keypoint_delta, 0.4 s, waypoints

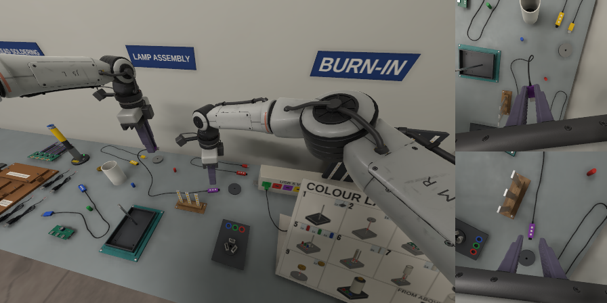R -59 467 380, 0 100 0, -10 0 99, 36. L -280 358 430, 0 100 0, -10 0 99, 15. Base. Head 0 41. Camera 562, 0 66 75, 100 0 0

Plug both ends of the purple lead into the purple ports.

R499512501501500501501500501 L500500500501500485498500514 B500500500
